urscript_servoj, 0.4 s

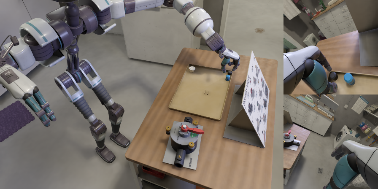R joints 104 94 -43 126 -88 88 -146, 496 -455 1293, 0 0 -100, 100 0 0, 119, tips 21 -14 152, 30 130 154, 6 130 155. L joints 109 69 -108 91 47 -62 91, 744 603 844, 0 0 -100, -63 -77 0, 25, tips 21 -27 153, 22 -90 155, 9 -54 93. Torso joints 464. Base. Camera 1124 -569 1795, -52 49 -69, 76 64 -12
servoj([1.8118, 1.6421, -0.7450, 2.2059, -1.5349, 1.5307, -2.5551]) # right
rq_move(0) # right
set_thumb([0.021, -0.014, 0.152]) # right
set_index([0.030, 0.130, 0.154]) # right
set_middle([0.006, 0.130, 0.155]) # right
servoj([1.9108, 1.2105, -1.8799, 1.5836, 0.8211, -1.0818, 1.5832]) # left
rq_move(202) # left
set_thumb([0.021, -0.027, 0.153]) # left
set_index([0.022, -0.090, 0.155]) # left
set_middle([0.009, -0.054, 0.093]) # left
set_torso([0.464])
set_base([0.000, 0.000, 0.0000])

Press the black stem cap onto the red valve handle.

servoj([1.8105, 1.6419, -0.7465, 2.2061, -1.5358, 1.5293, -2.5547]) # right
servoj([1.9020, 1.2197, -1.8830, 1.6248, 0.7988, -1.0964, 1.6187]) # left
rq_move(203) # left
set_thumb([0.022, -0.026, 0.153]) # left
set_index([0.022, -0.089, 0.155]) # left
